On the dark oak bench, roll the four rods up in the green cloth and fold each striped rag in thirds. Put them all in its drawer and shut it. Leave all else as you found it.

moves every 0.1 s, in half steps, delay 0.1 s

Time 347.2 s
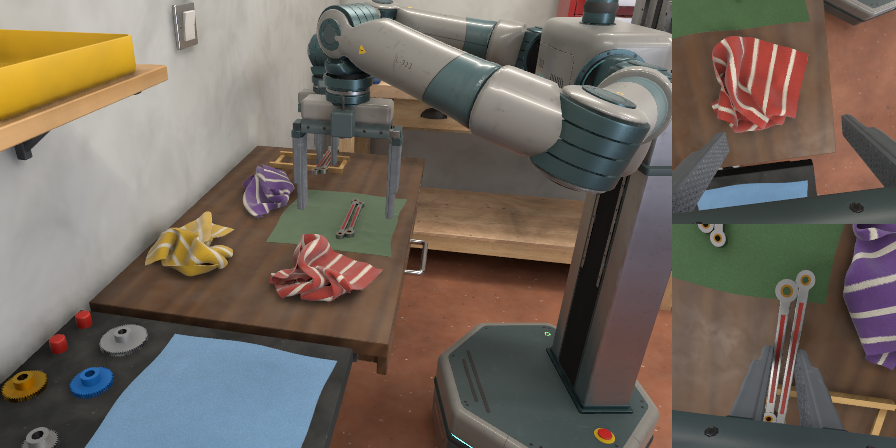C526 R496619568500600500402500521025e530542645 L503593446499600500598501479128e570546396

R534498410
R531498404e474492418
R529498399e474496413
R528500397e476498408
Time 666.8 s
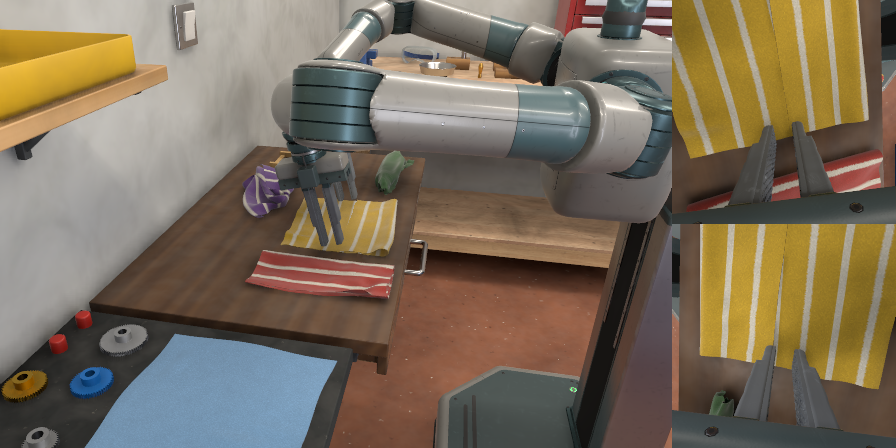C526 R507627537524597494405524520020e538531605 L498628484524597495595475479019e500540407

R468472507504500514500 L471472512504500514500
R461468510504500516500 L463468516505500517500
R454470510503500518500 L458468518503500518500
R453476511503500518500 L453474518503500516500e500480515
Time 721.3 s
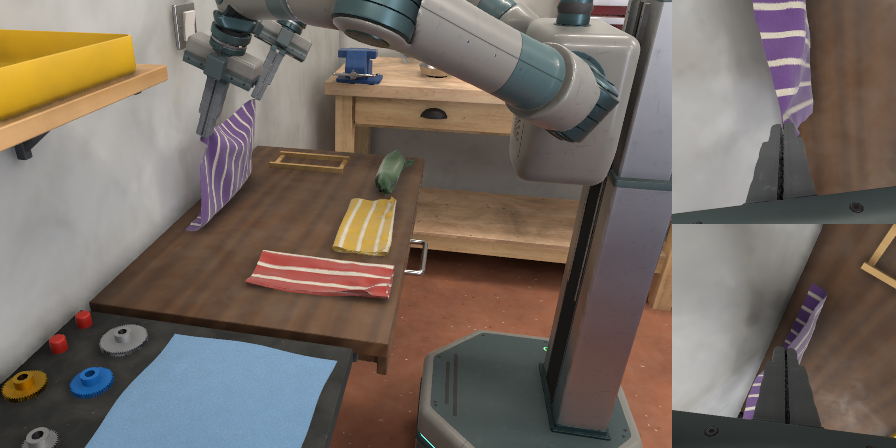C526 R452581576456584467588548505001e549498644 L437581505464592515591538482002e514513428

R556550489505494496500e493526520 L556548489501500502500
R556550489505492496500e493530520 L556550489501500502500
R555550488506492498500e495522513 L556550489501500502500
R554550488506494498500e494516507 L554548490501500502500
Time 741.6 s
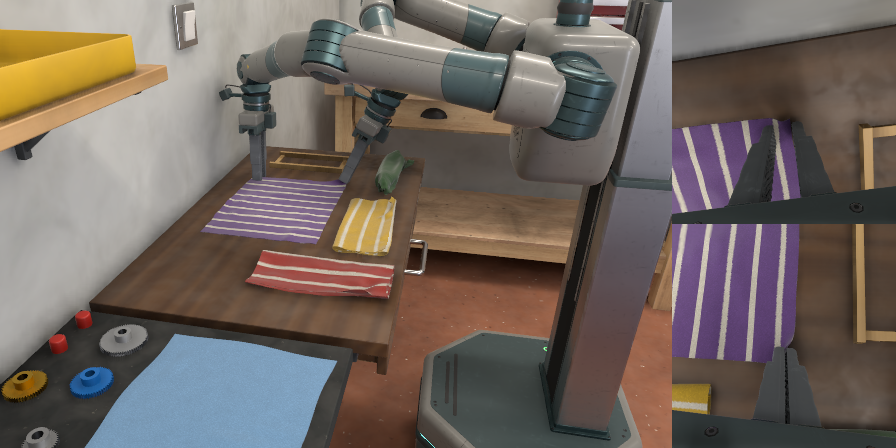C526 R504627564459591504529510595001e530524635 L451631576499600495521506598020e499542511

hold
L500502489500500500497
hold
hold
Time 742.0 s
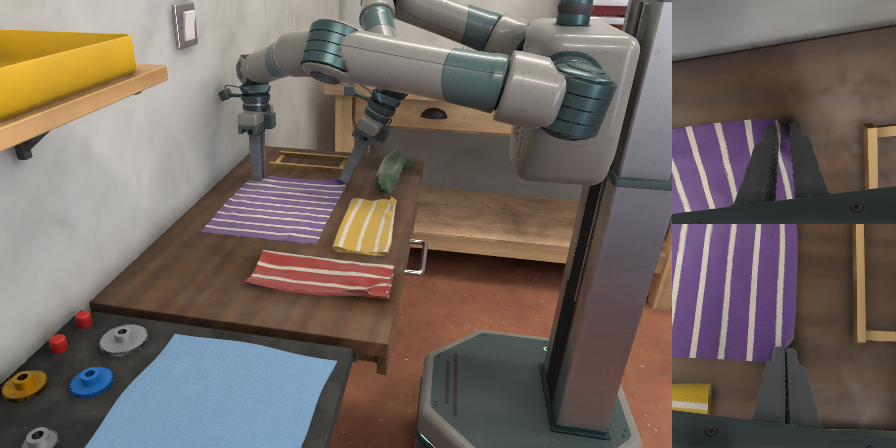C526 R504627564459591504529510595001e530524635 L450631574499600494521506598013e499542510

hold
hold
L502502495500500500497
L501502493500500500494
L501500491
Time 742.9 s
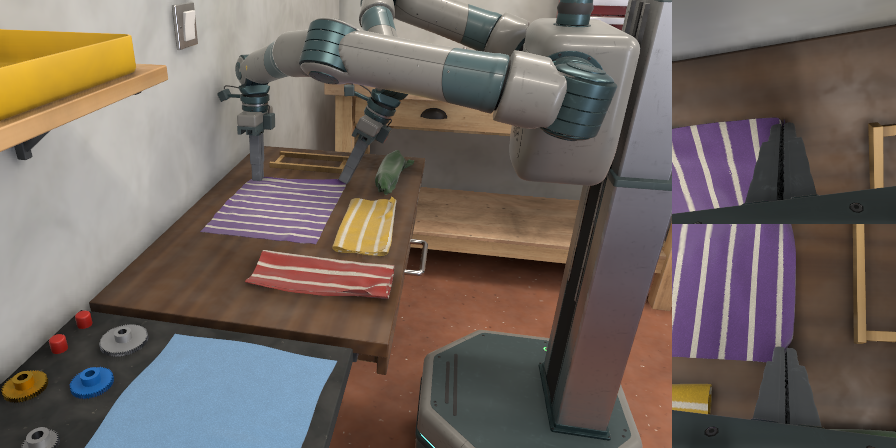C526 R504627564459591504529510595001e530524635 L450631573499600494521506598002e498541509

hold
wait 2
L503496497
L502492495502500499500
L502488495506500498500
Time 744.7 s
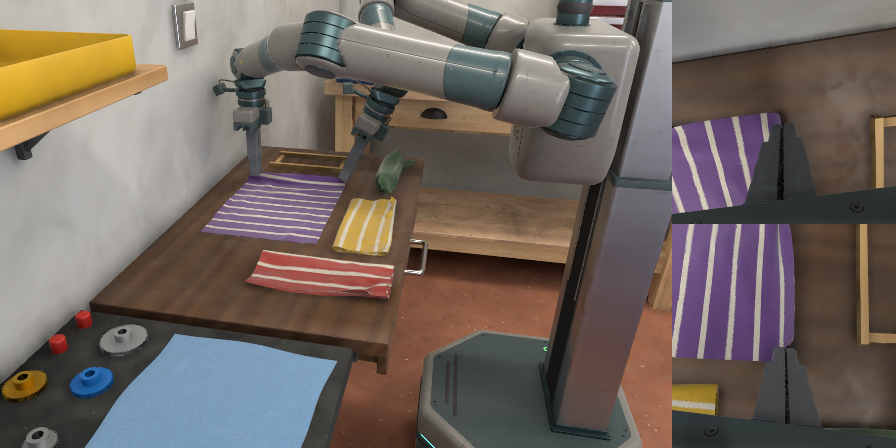C526 R504625562460591505529508595001e529523633 L449626570500600500521500598002e497537502

R494462466507498497500 L497466471504500500500
R493458462508498494500 L496464469504500500500
R492458460508498494500 L495462467506500500500
R492458460509498496500 L494462466506500500500e499478461
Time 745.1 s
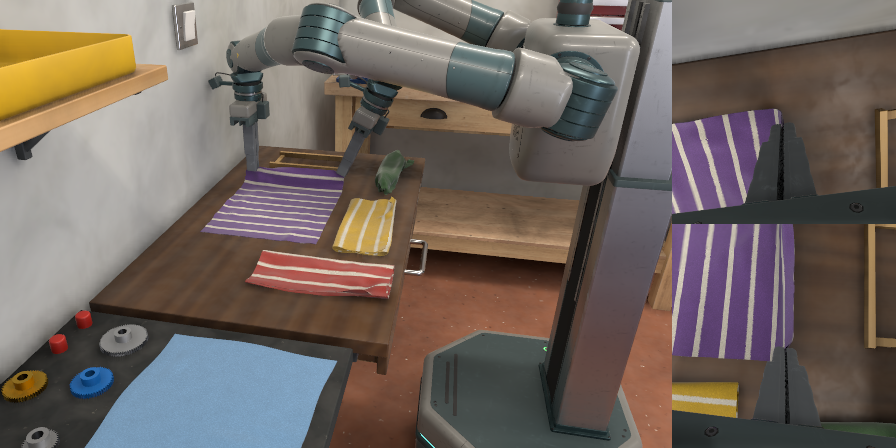C526 R502618556462592509528502596001e529516624 L448620565500600504521497598002e496533494

R493460457509498496500 L495464463506500500500
R492464456509500496500 L495468463506500500500
R492468456509500496500 L495472463506500500500
R492476456509500496500 L495478463507500497500
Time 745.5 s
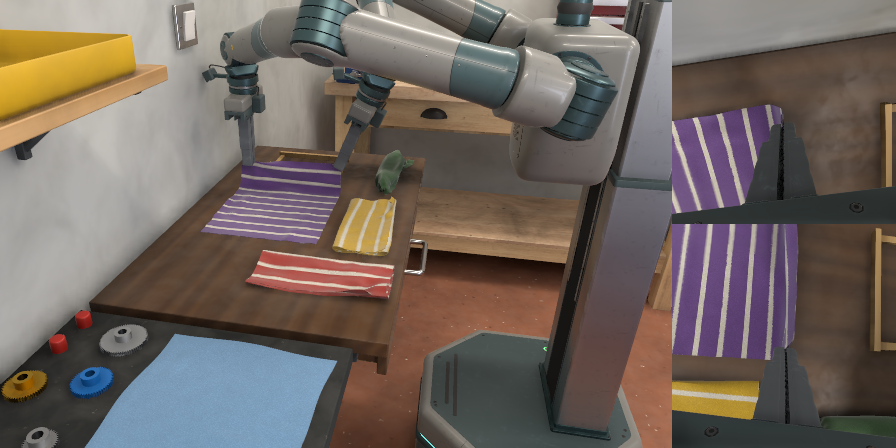C526 R501613550464592513528497596001e529512617 L447615559500600507521493598002e496529488

R492482456510500498500e494490433 L494484461507500497500
R491490454510500498500 L494490461510500498500
R491494454510502498500 L494494459510500498500
R494500455510502498500 L493498462512500497500
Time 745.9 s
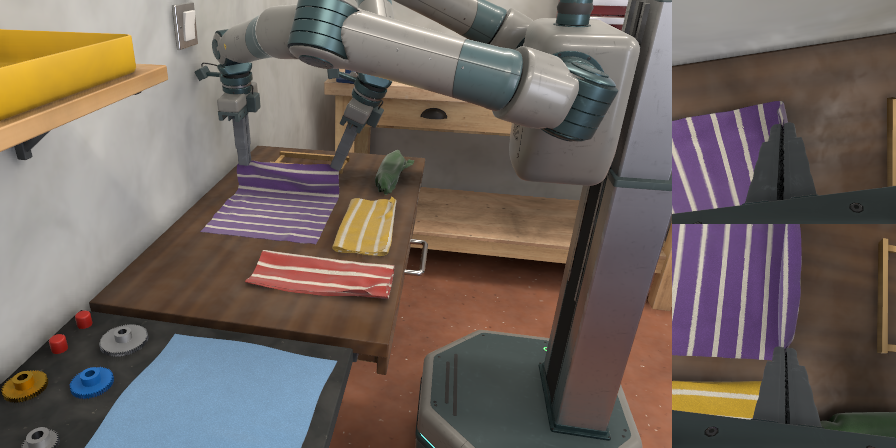C526 R499610541466592519528490596001e527510604 L446612552501599512521488597002e496529477

R492506456512502497500 L493504462512500497500
R493514457512500497500 L493512462512500497500
R493518457512500497500 L494516461514500498500
R493524457512500497500 L495520463514500498500e498526449
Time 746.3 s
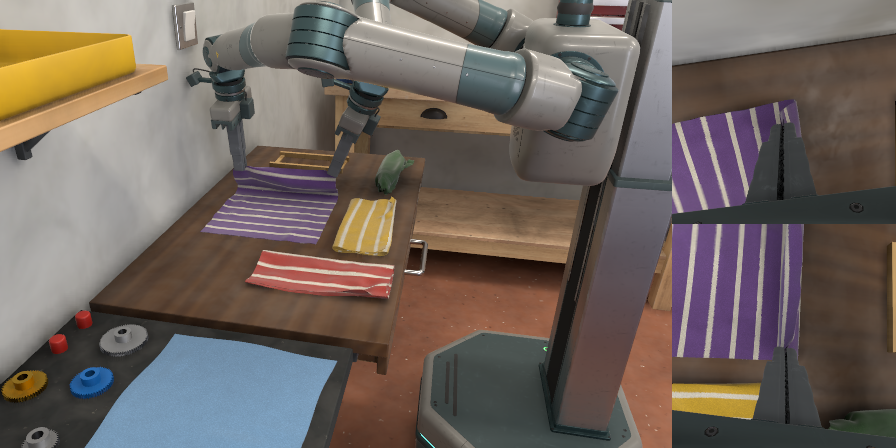C526 R498612535468591525528484595001e526512595 L444614547503598518521482596002e495531470

R493530457512500497500 L495524463514500498500e499528451
R493534457511500495500 L493528464514500496500
R492536460509498496500 L494532466514500496500
R493538462509498496500 L496532469514500496500
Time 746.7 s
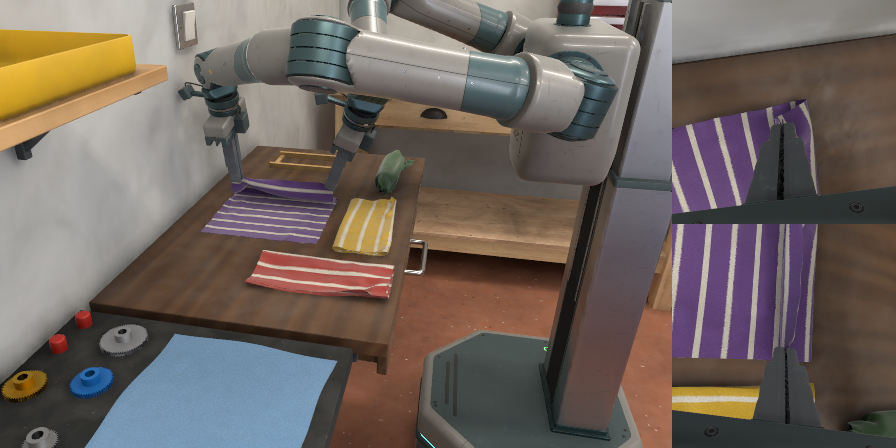C526 R496617527470590531528477593001e525517583 L443618540504596526520473594002e496535461

R494538466509498496500 L496532469512500497500
R495534467509498496500e491554454 L497530473512500497500
R495530472507498497500e488564466 L498526475511500500500
R495524478506500498500 L498522479508500499500
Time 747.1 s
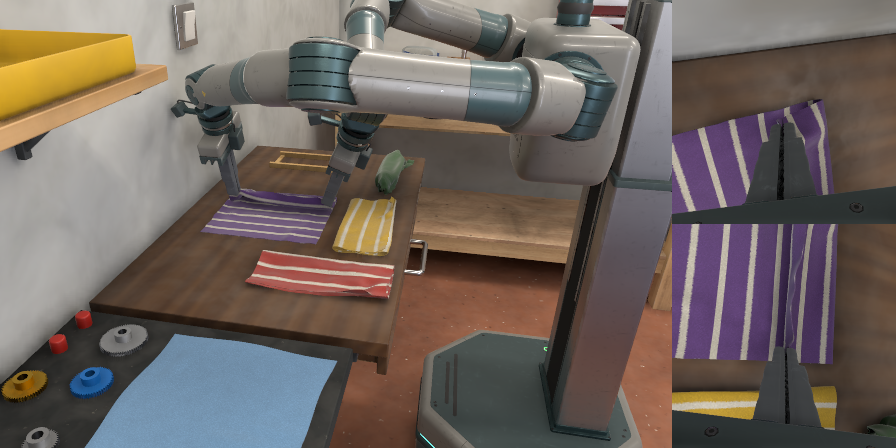C526 R495624521473589536526470592001e523526572 L442624534506594534520466592002e496542452

R497520484504500498500 L498516486506500500500
L501508491
R502504495
hold
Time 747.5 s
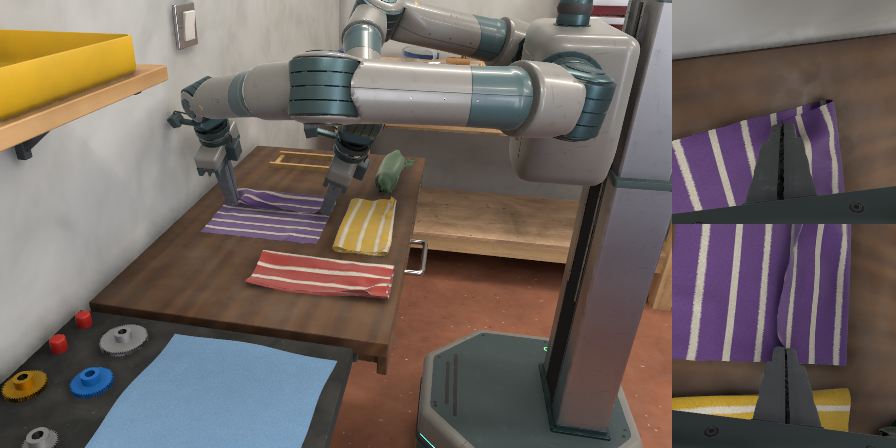C526 R494627518474589538526469591001e523531569 L441627532506593537520463591002e497545449

R503498501500500500500
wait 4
R502498504 L504498505
hold
hold
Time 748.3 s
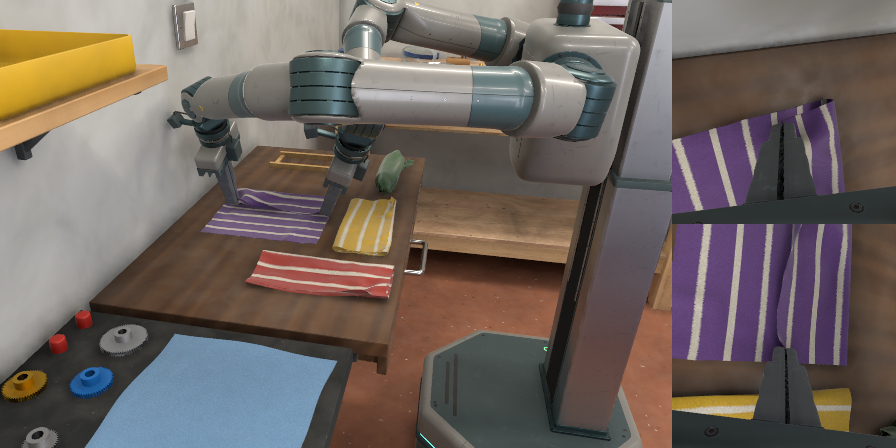C526 R494627518474589538526468591001e523531569 L442627532506593537520463591002e497545449

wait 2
L501498502
R503500501 L496500502
R503502501500500500510 L493504503500500500510
R503502501497500499506 L494504500498500501505
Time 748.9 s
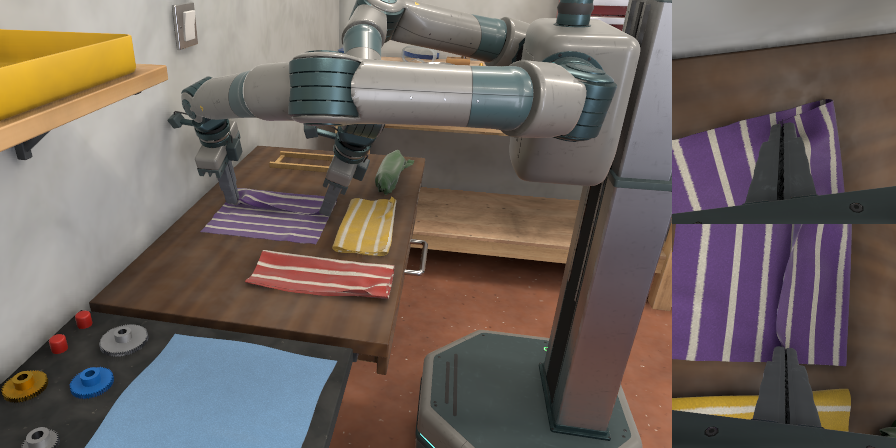C526 R494627519474589538526468591003e522531569 L441627533506593537520463591002e496545450

R502500499 L497504499496500502500
R500498496493498499506 L500502494493500503505
R501498493488498498508 L500500489488500503508
R500498489485498500500 L498500486484500504500
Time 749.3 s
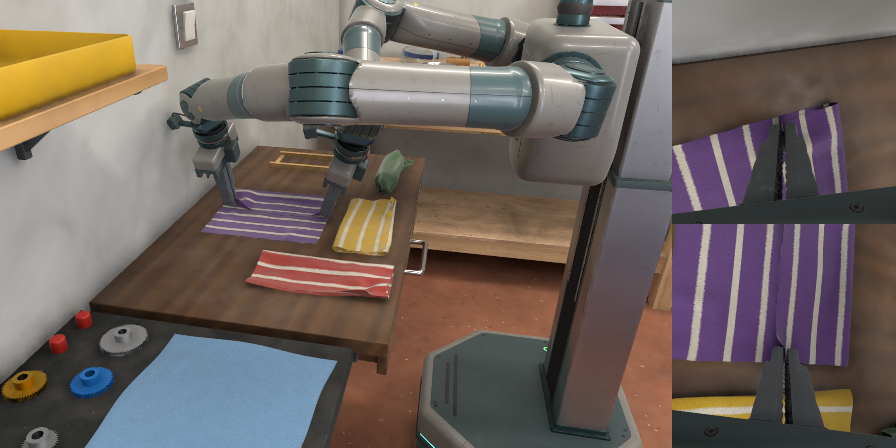C526 R494627518474589537525470592009e522531570 L440628532506594535520465591007e496545451

R500500489482498499504 L497500484482500503504
R499500487482498499500 L499500483482500503500e496480528
R499498487481498497504 L499500481482500503504
R500498485483498496500 L499498481484500504500
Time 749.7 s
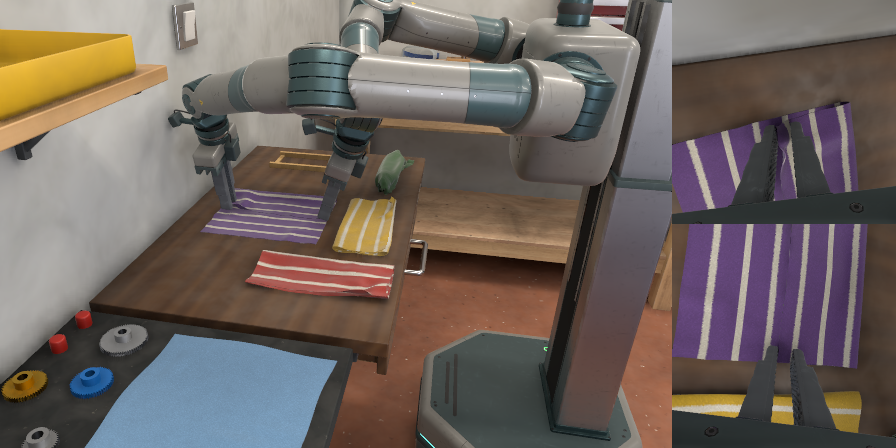C526 R493628516475593527524479595020e521532576 L440629529504597525520475595020e496541455

R499496487486498497500 L497494484484500504500
R499486487490490496500 L498484486488500503500
R499474487492482492500 L499470487490500502500
R500462489496474491500 L499458487492500501500
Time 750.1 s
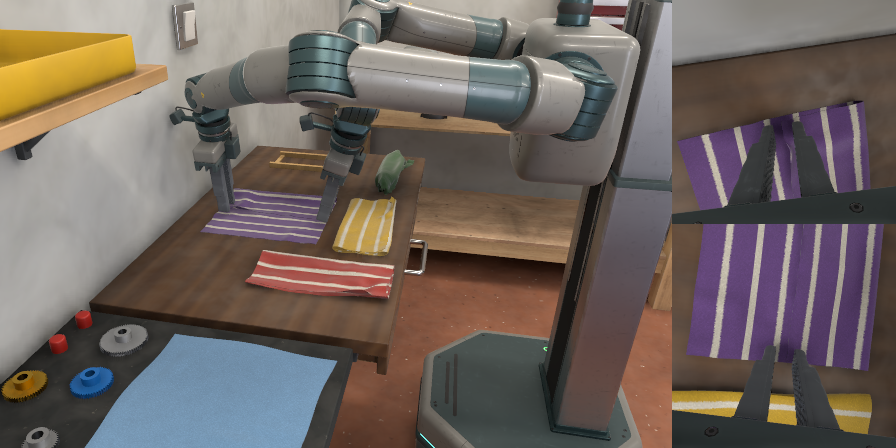C526 R493627513476595519520486597020e520532580 L439628526502598517521483596020e496538456

R501460491501472491500 L501454491
R502470495501480493500 L502466495496500502500
R501482497
hold
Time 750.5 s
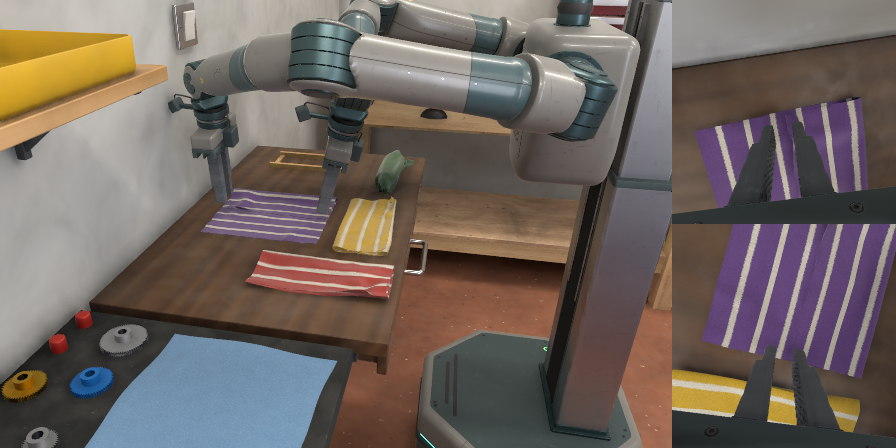C526 R493622512478596516507486599020e520530581 L439622525502599515521485597020e496535456

hold
hold
hold
R502498499500492500500 L503496497
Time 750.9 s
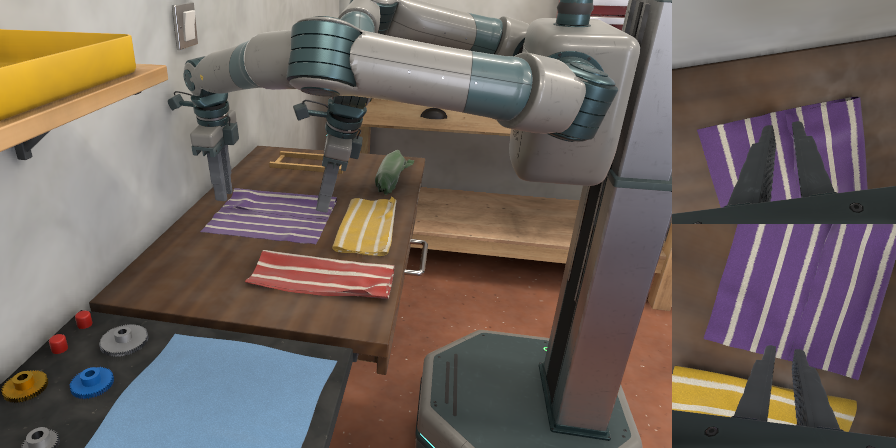C526 R492621512479597515506485599020e520530581 L438621525501599514521486597020e496535456

R504498498501484497500 L501496493
R503496497504474494500 L500496489498500501500
R505496496506468493500 L499494487
R504494494508462492500 L498494486
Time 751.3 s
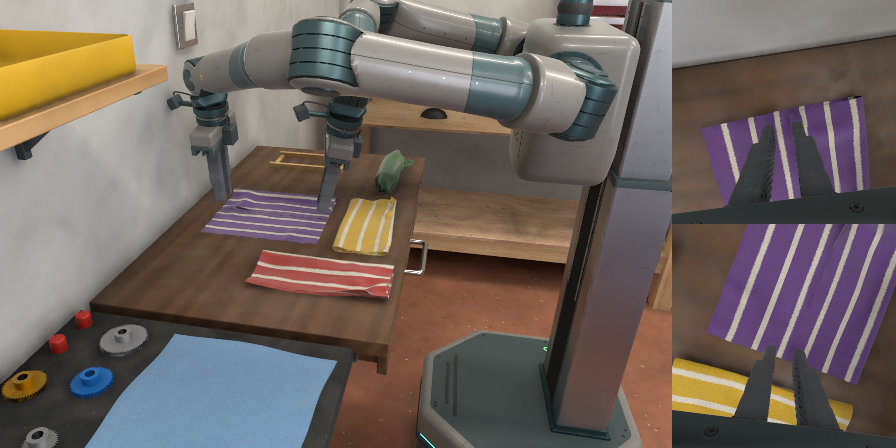C526 R493621511480597515493484598020e520530581 L438621523501599514521486597020e497534455

R505494491507456491505 L499494483498500501504
R505494491507450491500 L499494481
R505494491507446491500 L498494479496500500500
R503494492508442488500 L497492477e501496502
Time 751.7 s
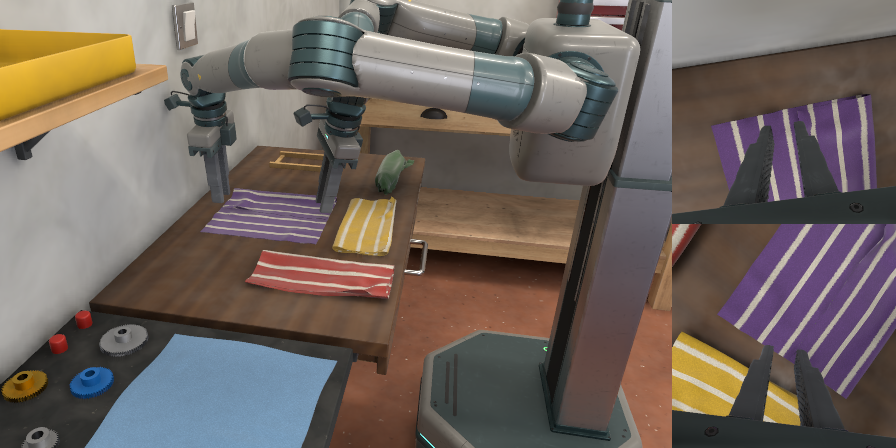C526 R493620510481597513466481592025e520531581 L438620520501599513521487597024e497534454

R504494490508440488500 L497492477
R504494490508438488500 L497492477498500501500
R503492488508438488500 L497492477498500501500
R504494490508436488500 L499492477496500502500
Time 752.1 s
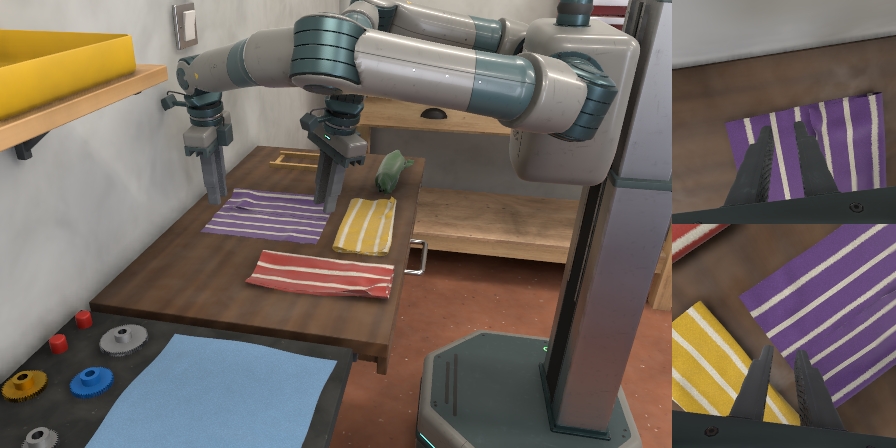C526 R493619508483598512439480576025e520532581 L437619517501599512521489597024e498533453

R504494490508436488505 L497494477496500502506
R503494488506436489500 L498494479
R503494488506436489500 L499496481
R502496488506438489500 L499496481498500501500
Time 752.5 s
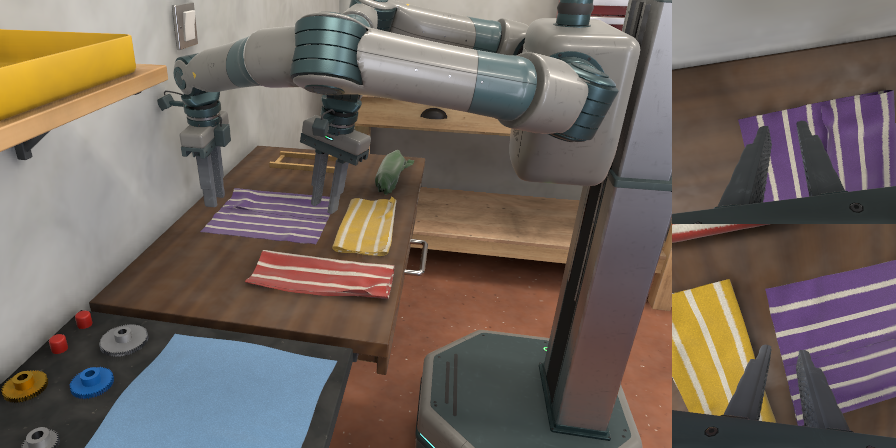C526 R493619505486598510412483544030e520534580 L436619512501600510521490597030e498533450

R502498488507440491500 L499496483
R500498489505442491500 L498496486
R497500488505444491500 L499498487498500501500
R497500488504442490500 L500500489
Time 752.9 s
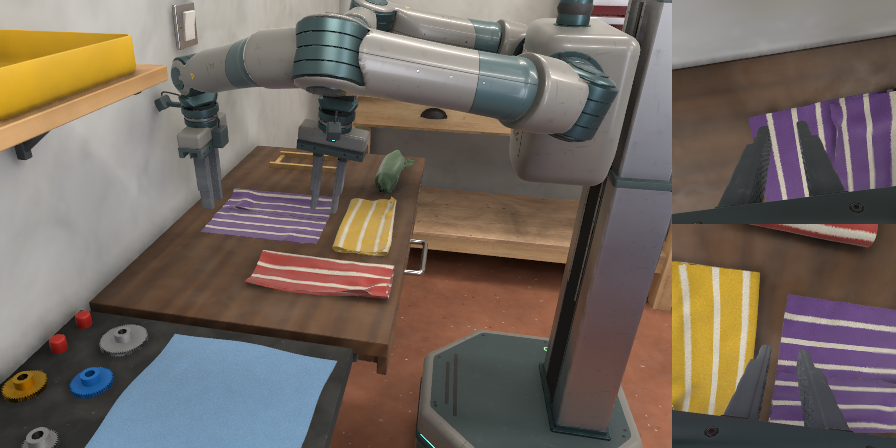C526 R493619503488599510401487511030e519536579 L435618509500600509521491597030e499533449

R496502486504440490500 L502504490
R494504485504438490500 L502504490497500499500
R493506483504436490500 L502506490
R493508483504436490500 L501506491
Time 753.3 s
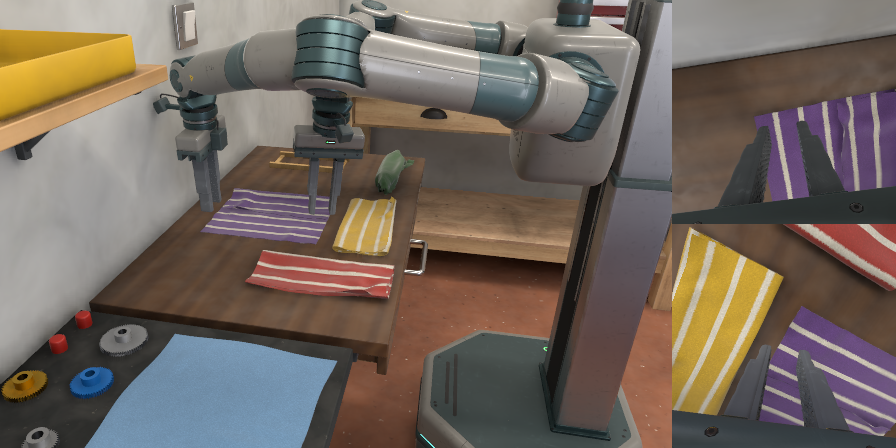C526 R492619501492599509403494476030e519539576 L435619508501600508521492597030e499533448

R491508484502436490500 L502508490
R491510484502436490500 L502508490498500501500
R491510484501436491500 L502510490
R491510484501436491500 L501510491
